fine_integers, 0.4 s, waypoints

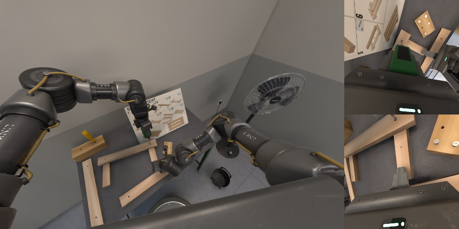R 393 44 40, 43 44 -79, 26 -90 -36, 0. L 527 71 199, -1 0 -100, -90 -43 1, 42. Base. Camera 125 -14 771, 66 -12 -74, -17 -98 0
39293,4435,4036,-26170,-2290,-6843,0,52699,7109,19911,26577,-16697,-81,4181,0,0,0

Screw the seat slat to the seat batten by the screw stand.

39302,4341,3135,-26282,-2341,-6650,5,53035,7154,18982,26579,-16732,9,3174,10,0,-1
